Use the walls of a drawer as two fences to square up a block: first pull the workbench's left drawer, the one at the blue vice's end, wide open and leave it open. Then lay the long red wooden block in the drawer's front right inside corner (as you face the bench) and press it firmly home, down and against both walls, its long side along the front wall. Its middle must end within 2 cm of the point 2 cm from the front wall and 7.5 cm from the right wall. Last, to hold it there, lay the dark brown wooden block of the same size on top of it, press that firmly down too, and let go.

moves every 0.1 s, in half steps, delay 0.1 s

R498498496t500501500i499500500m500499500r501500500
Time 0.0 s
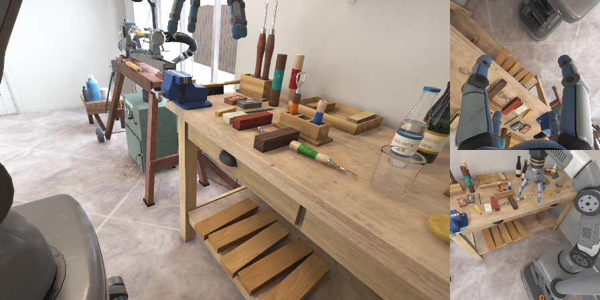C528 R495502363501600500442500581126t500427623i572500623m500572623r428500623e457472313

R493504509505502496500t500512500i488500500m500488500r512500500
R482514529510508492500
R470524552517514489500t500510499i490500499m500490499r510500499
R460532569524516484500t500507499i490500499m500490499r510500499
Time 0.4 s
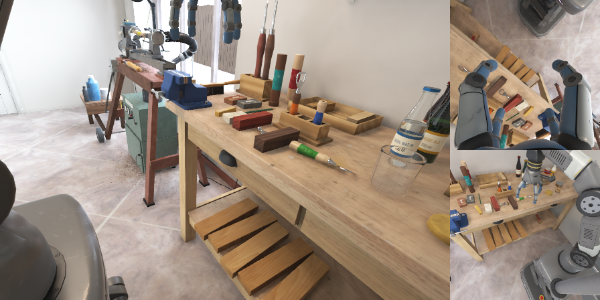C528 R492504368505600505445499584110t500438624i561500624m500561624r439500624e455471312

R454536576526518480500t500506500i489500500m500489500r511500500
R453538578526518480500t500505500i488500500m500488500r512500500
R455538579526518480500t500506500i495500500m500495500r505500500
R455538579526518480500t500507500i495500500m500495500r505500500
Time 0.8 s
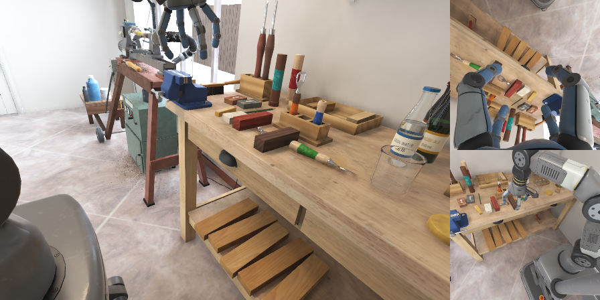C528 R483513386521596521456490589090t500446623i549500623m500549623r451500623e448469311

R457542579528518479500t500508500
R458548576528518479500t500504501i486500499m500486499r514500499
R461554573528520479500t500501500i499500500m500499500r501500500
R468564568527518482500t500501500i498500500m500498500r502500500
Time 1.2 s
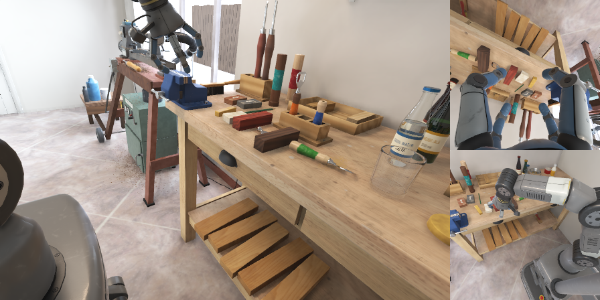C528 R475522404539586534466479592075t500453624i541500623m500541623r458500623e443471316

R476576558529516481500i505500500m500505500r495500500
R485586543528516479500
R496592526528516479500
R508598508530516479500
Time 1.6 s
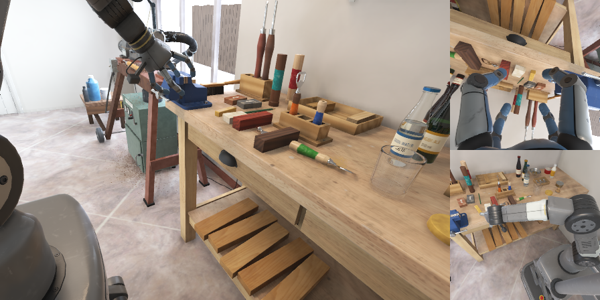C528 R471539416555571544473465590078t500454623i545500623m500545623r455500623e439476325

R518600492530514479500
R524598479530510479500
R529594471530510479500
R531590470532508478500
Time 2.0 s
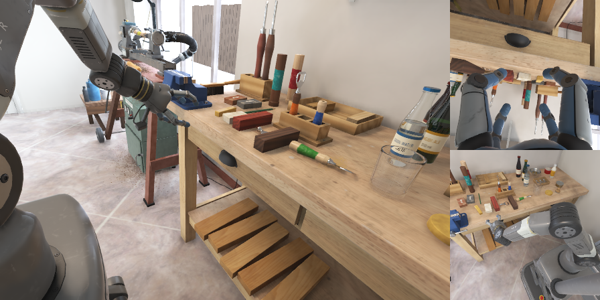C528 R475561414569551551475451584078t500454623i545500623m500545623r455500623e437483334

R530588474532506478500
R530588479532504478500
R533586486532502478500
R537580495530502479500
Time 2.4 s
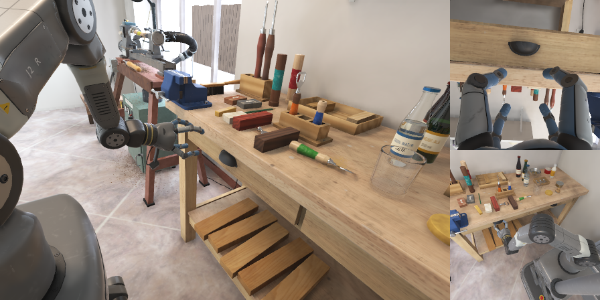C528 R482580409578526556469438572078t500454623i545500623m500545623r455500623e437500348

R536568504528502479500
R534556514525502483500
R528538514518502486500
R516518508510500492500
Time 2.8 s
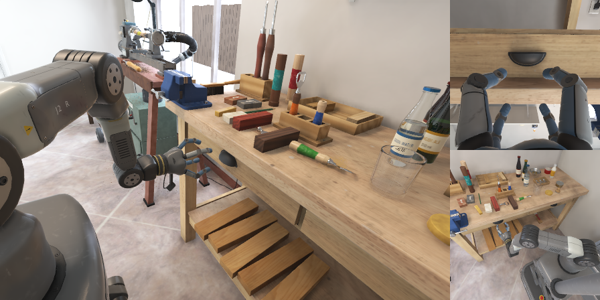C528 R490594411581504558461430560078t500454623i545500623m500545623r455500623e441525356

R507506501505500496500
R502500499502500499500
hold
R499496498
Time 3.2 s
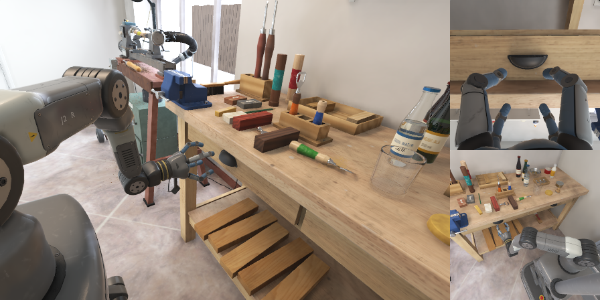C528 R492596412581500558459429558078t500454623i545500623m500545623r455500623e443532356

hold
hold
R499496498
R498494496
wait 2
R503498501t500501500i499500500m500499500r501500500
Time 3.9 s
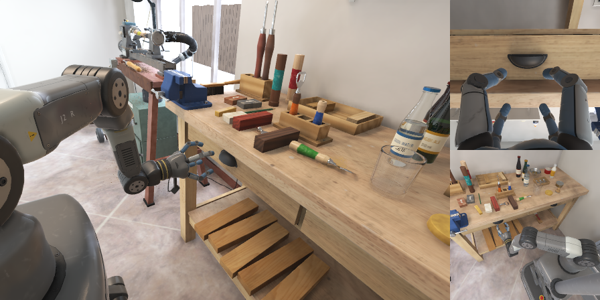C528 R491596412581500558459429558078t500454623i545500623m500545623r455500623e443531356

R513508510t500505500i495500500m500495500r505500500
R526518521
R543524534t500505500i495500500m500495500r505500500
R552522541t500505500i495500500m500495500r505500500
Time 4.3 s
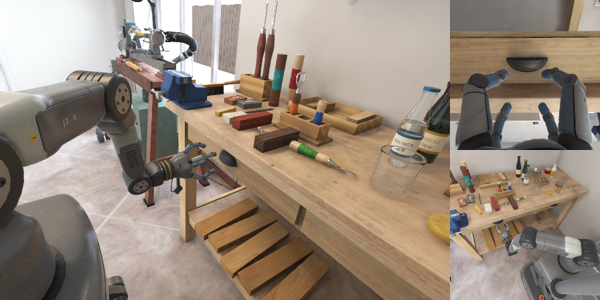C528 R496599416582500558459430558070t500458623i542500623m500542623r458500623e446538356

R552512541t500505500i495500500m500495500r505500500
R547502535t500505500i495500500m500495500r505500500
R533498523t500505500i495500500m500495500r505500500
R520496511t500501500i500500501m500495500r505500500
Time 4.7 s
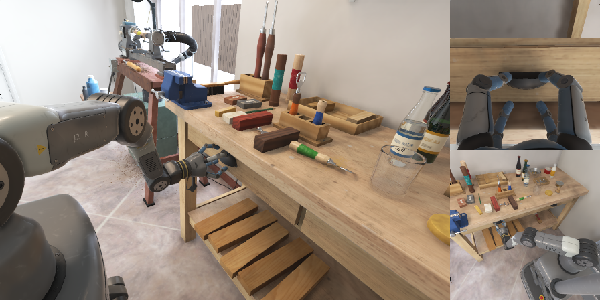C528 R505601424582500558459430558061t500463623i537500623m500537623r463500623e451544354

R509496505i501500500m500495500r505500500
Rm500495500r505500500
R502496499t500499500m500495500r505500500
Rm500495500r505500500
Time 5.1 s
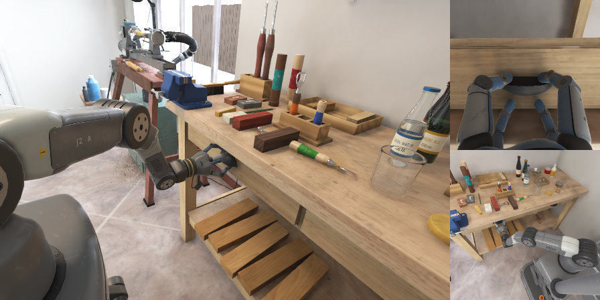C528 R508601425582500558459430558054t500464623i537500623m500531623r469500623e452546354

Rm500495500r505500500
Rm500495500r505500500
Rm500495500r505500500
Rm500495500r505500500
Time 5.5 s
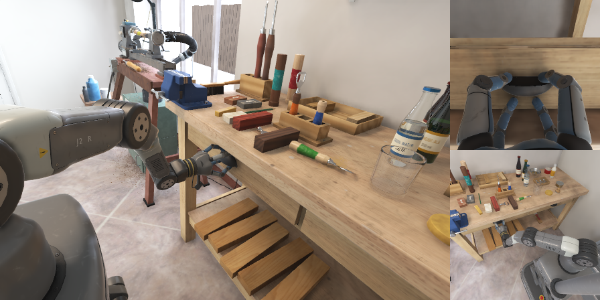C528 R508601426581500558459430558049t500464623i537500623m500526623r474500623e453546354

Rm500495500r505500500
Rm500495500r505500500
Rm500495500r505500500
R496498495m500495500r505500500
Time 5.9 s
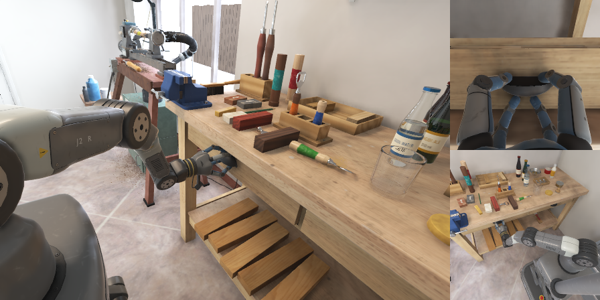C528 R508601426581500558459430558043t500464623i537500623m500520623r480500623e453546354

R480498483m500495500r505500500
R457496466t500503499i496500499m500496498r504500498
R433498450t500509498i489500498m500488494r512500494
R415500436t500515496i481500495m500480489r520500489
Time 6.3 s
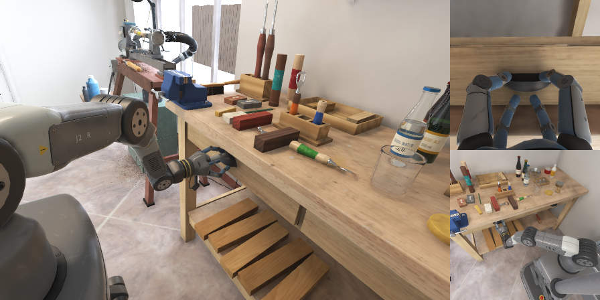C528 R505601423581500558459429558047t500462624i539500623m500521625r478500626e451543354

R415496436t500513497i483500496m500484492r516500492
R417496437500504500500t500509497i488500496m500490495r511500495
R433496450500506500500t500499502i502500503m500505505r495500505
R467496473t500498503i503500504m500504505r496500505
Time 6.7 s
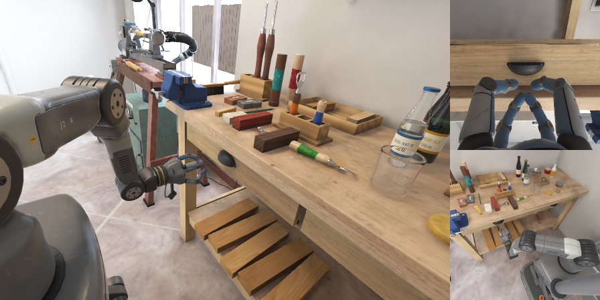C528 R487601410582501558459430558015t500478620i520500619m500506618r493500618e439536356

Rt500498503i503500504m500502504r498500504
Rt500502501i499500501m500498501r502500501
Rt500504500i496500500m500496500r505500500
Rt500504500i496500500m500495500r505500500
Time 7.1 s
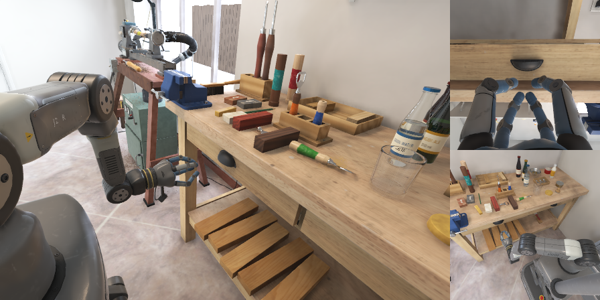C528 R483601407583500556460430559020t500476623i523500623m500510623r490500623e435535356

Rt500504500i496500500m500495500r505500500
Rt500504500i496500500m500495499r505500499
Rt500504500i496500500m500495499
Rt500504501i496500501
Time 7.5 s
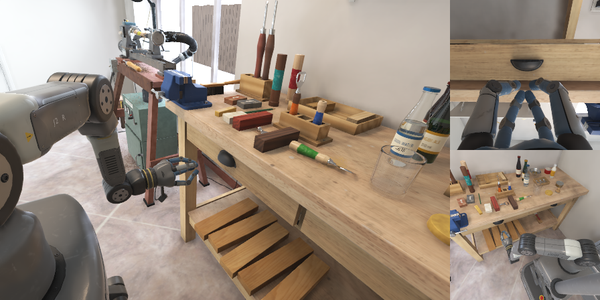C528 R483601407583500556460430559012t500482623i518500623m500507624r493500625e435535356

Rt500504500i496500500
Rt500505500i495500500
Rt500505500i494500500
Rt500505500i495500500
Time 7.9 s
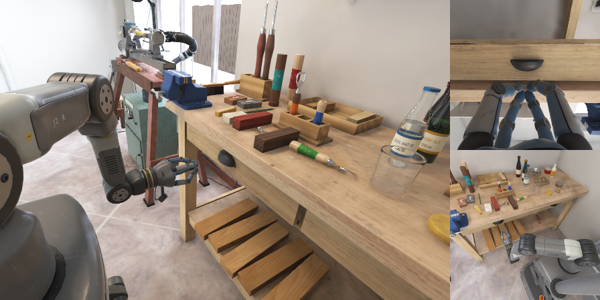C528 R483601407583500556460430559005t500488623i512500623m500507625r493500625e435535356

Rt500501500i499500500m500500498r501500499
R504498500t500487500i513500499m500517498r483500498
R509498505t500475500i525500500m500528499r472500499
R515498509t500476500i526500500m500529499r471500499
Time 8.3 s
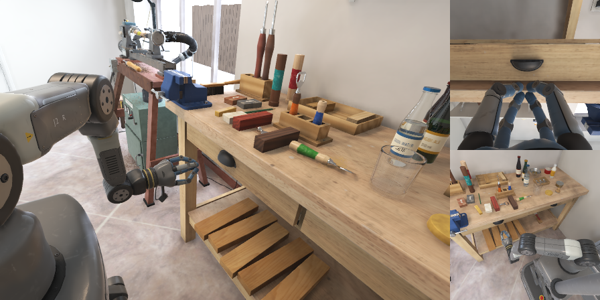C528 R483601408583500556460430559017t500483623i516500623m500513623r487500624e436535356

R521498513t500484500
R523498514500498500500
R523498514
R521498515
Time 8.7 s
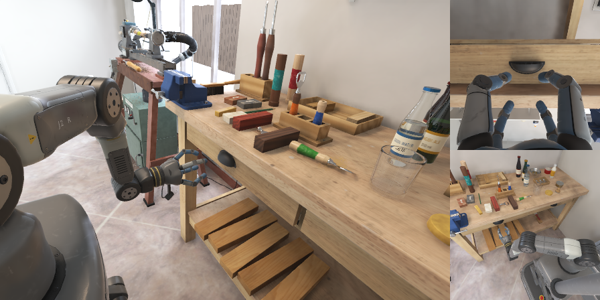C528 R488601411582500557460430559062t500462624i537500623m500537623r463500623e439536356

R521498515
R521498515
R521498515
R521498515503498501500
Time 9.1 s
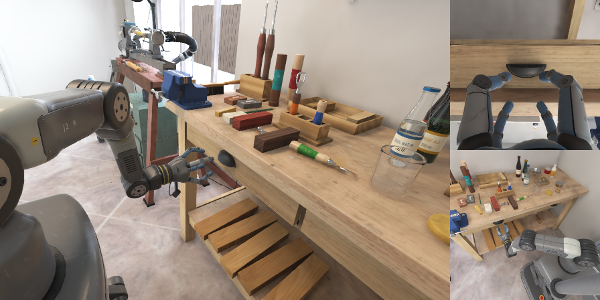C528 R493602414582500557460430559063t500462624i538500623m500538623r462500623e442538356

R521498515
R523498514
R523498514
R521498515
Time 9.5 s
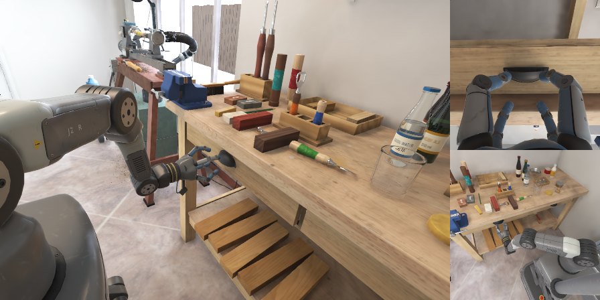C528 R498602419582500557460429558063t500462624i538500623m500538623r462500623e447541355

R521498515
R521498513500498500500
R521498513
R521498513
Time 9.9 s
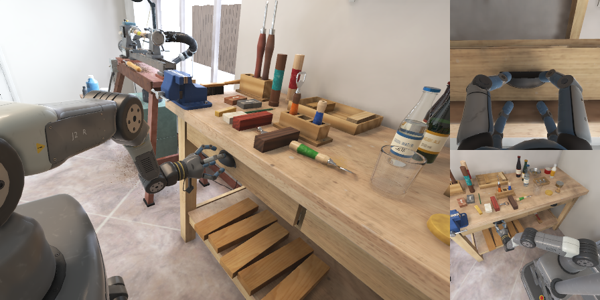C528 R502602422581500558459429557063t500462624i538500623m500538623r462500623e449542355

R519498514
R518496512
R516496508
R510498504
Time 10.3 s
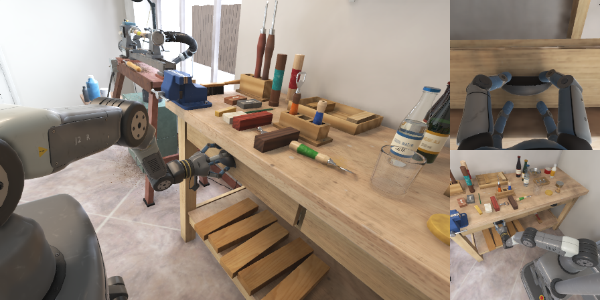C528 R507602425581500558459429557063t500462624i538500623m500538623r462500623e452546354

R505498502
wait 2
R499496498t500503499i497500500m500498500r502500500
Rt500506499i495500500m500495500r505500500
Ri495500500
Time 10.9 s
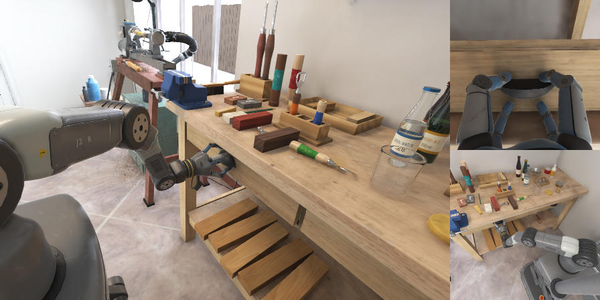C528 R508602426581500558459429557061t500463623i537500623m500538623r462500623e452546354

Rt500505500i495500500m500495500r505500500
Rt500504500i495500500m500495500r505500500
Rt500504500i495500500m500495500r505500500
Rt500504500i495500500m500495500r505500500
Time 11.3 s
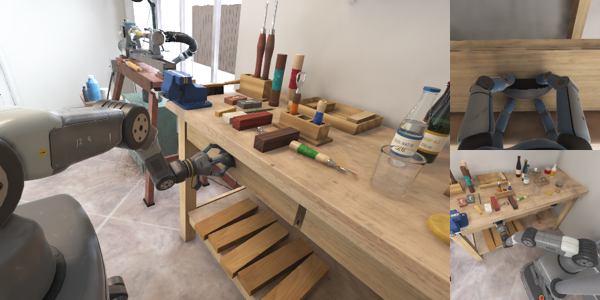C528 R508602426581500558459429557050t500469623i532500623m500533623r468500623e452546354

Rt500504500i495500500m500495500r505500500
Rt500504500i495500500m500496500r505500500
Rt500499500i495500500m500495500r505500500
Ri495500500m500496500r505500500
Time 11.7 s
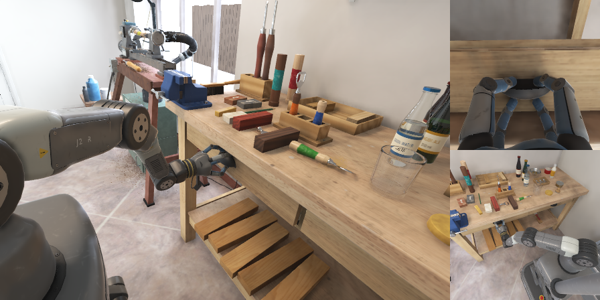C528 R508602426581500558459429557040t500473623i526500623m500527623r473500623e452546354

Ri495500500m500496500r505500500
Ri495500500m500495500r505500500
Ri499500500r505500500
Rm500495500r505500500
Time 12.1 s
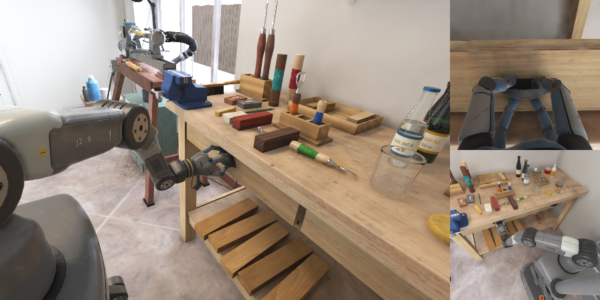C528 R508602426581500558459429557037t500471623i521500624m500521623r479500623e452546354

Rm500495500r506500500
Rm500495500r506500499
Rm500495500r500500499
Rt500501500i497500499m500498499r503500499
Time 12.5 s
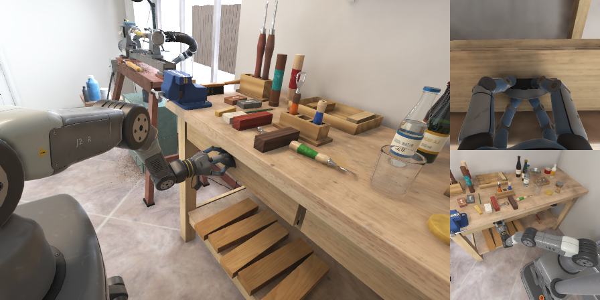C528 R508602426581500558459429557032t500471623i522500624m500517623r484500624e452546354

Rt500509497i485500493m500488493r514500493
Rt500517493i475500487m500478486r525500486
Rt500519491i472500483m500473482r529500481
Rt500515493i476500487
Rt500512495i480500489
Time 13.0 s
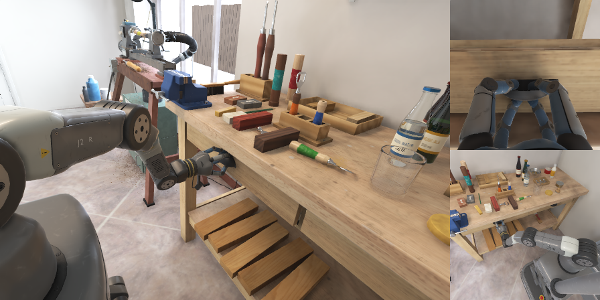C528 R509602426582500558459429558019t500479620i514500619m500512621r488500621e453547353

Ri482500491r524500484
R490496491
R486496488r524501483
R479496485
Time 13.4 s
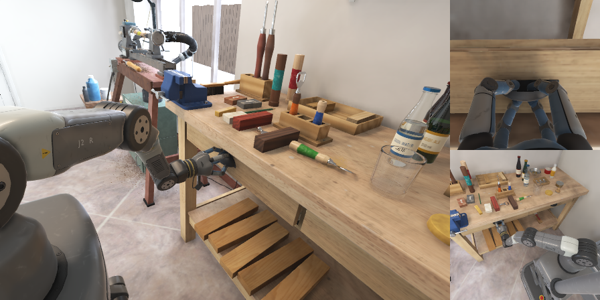C528 R509602426582499558459429557019t500479620i514500619m500512621r489500621e452547354

R472496479
R462496472
R455496465
R443496457i482501490m499477484r524501483
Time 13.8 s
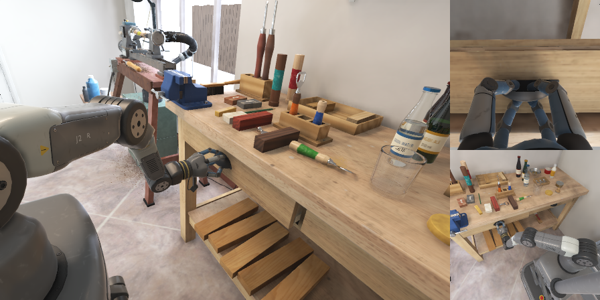C528 R504602423582499558459429557019t500479620i514500620m500511621r489500621e450544354

R430496447i482501490m499478484r524501483
R421494440i482502491m499478485r524501484
R418494439499502503500i482502491m499478484r524502483
R418494439499508503500i482502491m498478484r524502483
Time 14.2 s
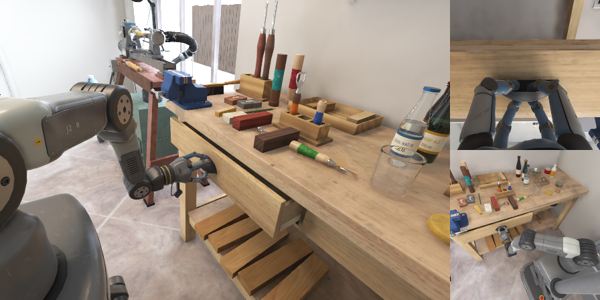C528 R489602412582499558459429557019t500479620i514500620m500511621r489500621e439537356

R417494437499512503500i482502490m498478484r524502483
R415492436499514503500i483502491m498478485r524502483
R415492436497516503500i483502491m498479486r524502483
R415492436497518503500i484502492m498480487r524502484
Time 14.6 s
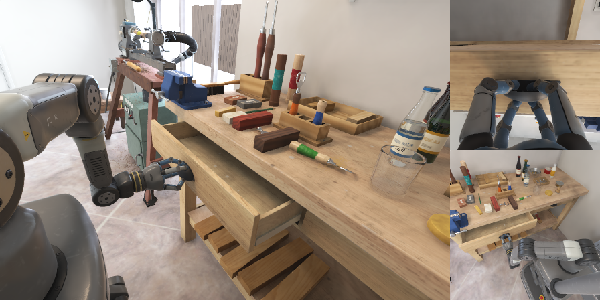C528 R472602400586501551465429561019t500478620i513500619m500510620r490500621e422535354

R415492436498518505500t500514494i484502492m498480487r524502483
R414492434498520505500i485502493m498481487r524502483
R414492434500520504500i486502494m498481488r524502483
R416492435500520504500i487502494m498482488r524502483
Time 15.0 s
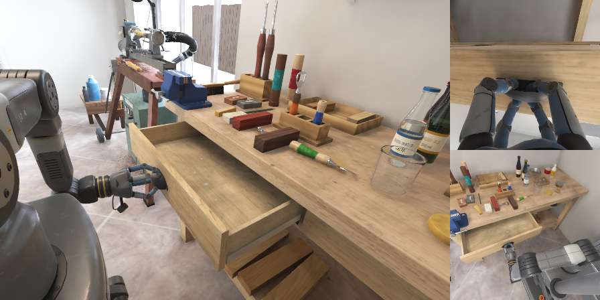C528 R456602389591502541472429565020t500476622i512500619m500509619r490500621e410534350

R416490435498520505500t500516492i487502495m498482489r524501483
R425490440498520505500t500517492i488501496m497483490r524501483
R435490447498520505500t500518491i489501496m497483490r524501482
R453490459498518505500i489501497m497484491r524501482
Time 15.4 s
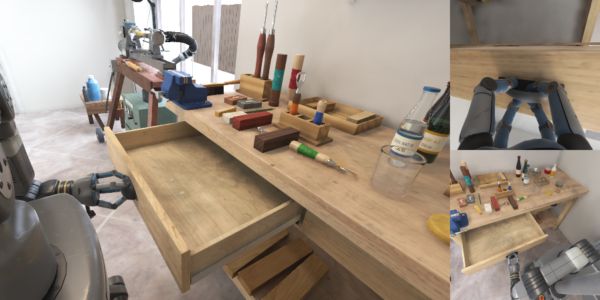C528 R437602376595505530482429568021t500474622i512500618m500508618r489500621e394534341

R468490470499514503500i490501497m497484491r525501482
R483490481499512503500i490501498m497485492
R492490486i491500498m497485492r525500481
Rt500520490m496486493
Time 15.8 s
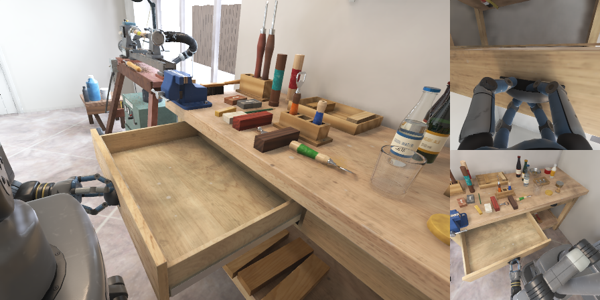C528 R432602372597506525486429569021t500474623i512500618m500508618r489500621e392535339

Rt500519491i482500491m500482489r524500484
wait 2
R499494492t500513495i488500494m500488493r517500490
R500496494t500503499i497500499m500497499r504500498
R499496492497508503500t500498500i501500500m500501500r499500500
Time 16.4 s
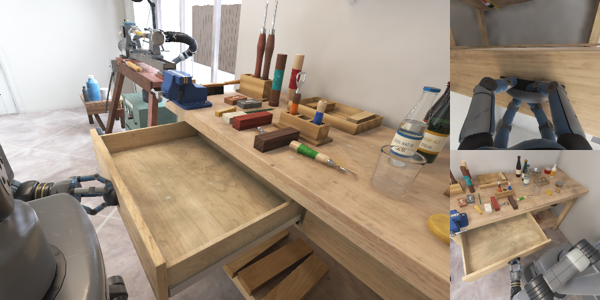C528 R432602372597506525487429569022t500473623i512500618m500508618r489500622e392535339

R497496493498508505500t500497500i503500501m500504501r497500500
R496496491499506507500t500495499i508500501m500510501r492500499
R494494490499506507500t500482499i526500504m500531503r471500499
R489494489498508512500t500478499i533500503m500539502r465500498
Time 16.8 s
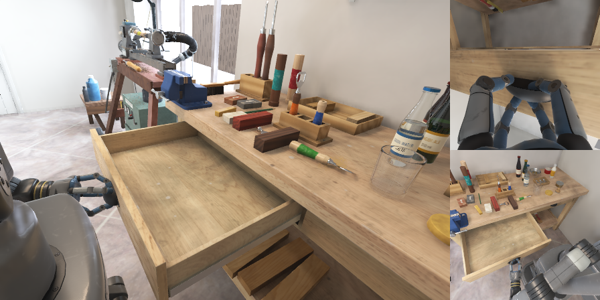C528 R431602371597510521492430571042t500463623i522500620m500519620r477500623e392533339

R486496493496510517500t500482499i530500502m500539500r470500498
R486496493497510523500t500498500i512500501m500533499r490500500
R485494491496510528500t500508501i501500501m500527499r501500501
R482488488495510530500i496500501m500521499r505500502
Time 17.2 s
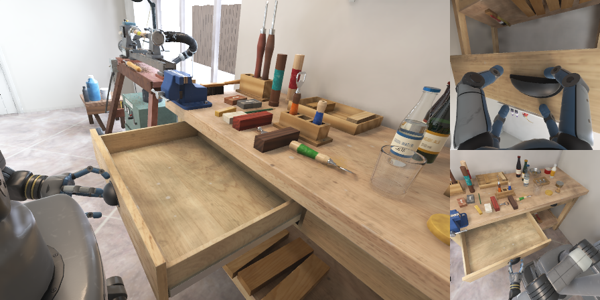C528 R427602369596523515505431572085t500449623i547500623m500547620r452500622e391528338

R481478486494510533500t500505500i497500500m500515499r504500501
R487456490495504535500m500507500
R495436493494498537500m500497502
R500424496495492539500m500485503
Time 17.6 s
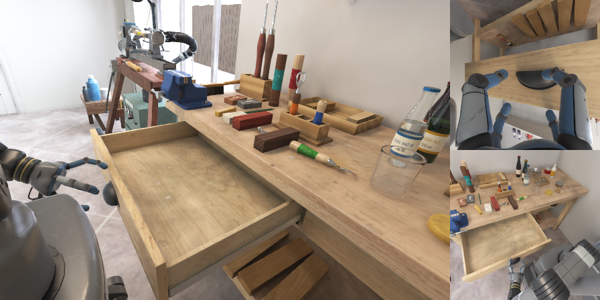C528 R423594366586549510526439575093t500456623i544500623m500562621r456500623e396506335

R509418501494490537500m500482503
R524410511493484531500
R542406523494480526500m500492500
R562418535494480522500
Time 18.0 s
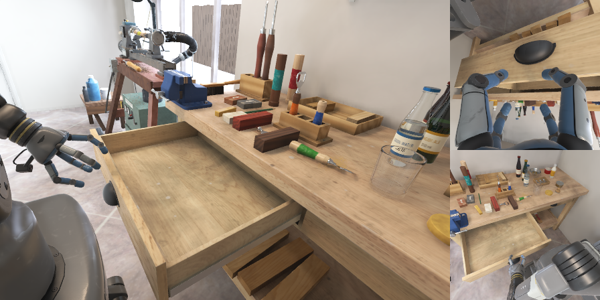C528 R427578368572567516531448580077t500456623i544500623m500547623r456500623e407487328

R575434544495482515500
R584456551497486508500m500499500
R589472556499490503500
R591482557501490502500
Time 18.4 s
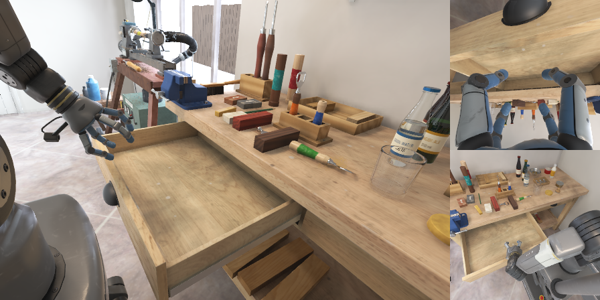C528 R443566378562575522526454585074t500456623i544500623m500544623r456500623e423475321

R593484556501490502500
R592486555500492500500
R590486555500492500500
R589486558500490500500
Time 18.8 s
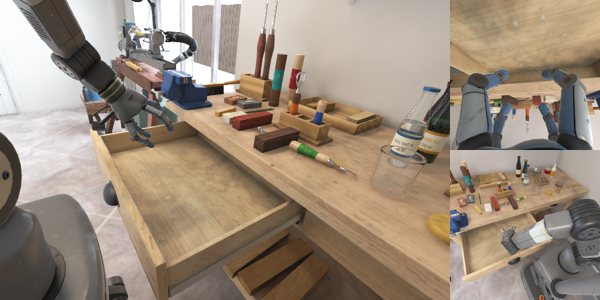C528 R463563390560576526521454587074t500456623i544500623m500544623r456500623e433475324

R591486557501490502500
R591486557501490502500
R591486557500490500500
R591488557500492500500
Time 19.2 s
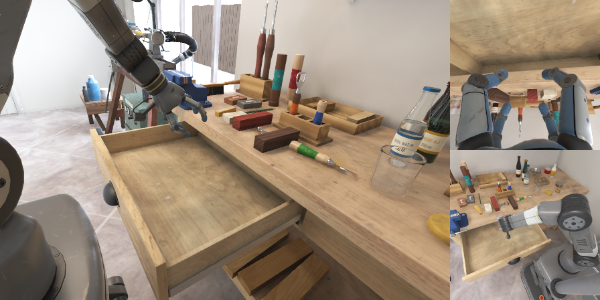C528 R486560404557577530514455588074t500456623i544500623m500544623r456500623e444480330

R591488557501492502500
R591486557501490502500
R589486556501490502500
R580488551501492502500
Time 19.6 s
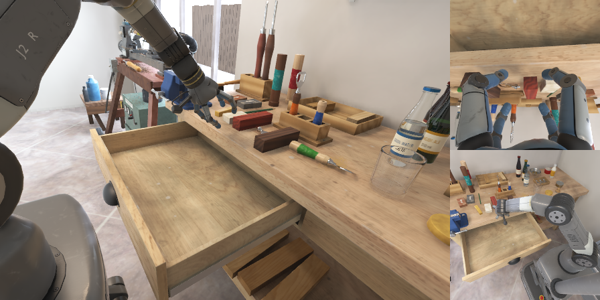C528 R504557415554578533509456589074t500456623i544500623m500544623r456500623e452486335

R566492544503492501500
R542494528502494499500
R521496513
R506496504
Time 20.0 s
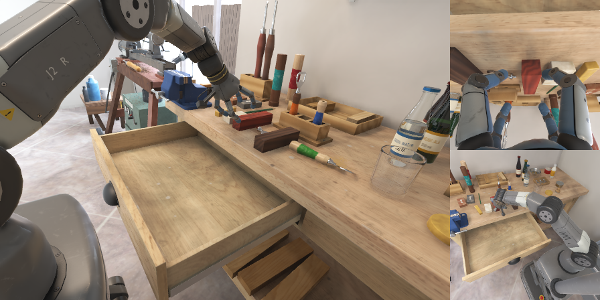C528 R517556423552578535505456590074t500456623i544500623m500544623r456500623e460496341

hold
R499498498
hold
R500498500501500502500
R502504510498498505500
R504512520494496507500
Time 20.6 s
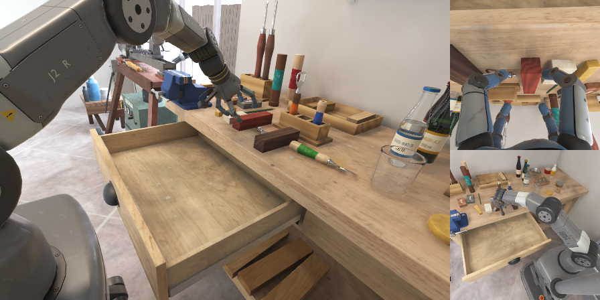C528 R517556424551578536506456589074t500456623i544500623m500544623r456500623e461500343

R509522520494498507500
R511524515
R510524509499500503500
R511524506
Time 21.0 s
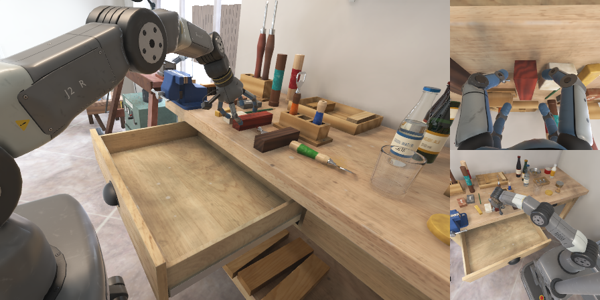C528 R519561428548581533506459591074t500456623i544500623m500544623r456500623e464509347

R510522504
R508518503
R505510502
R502504499
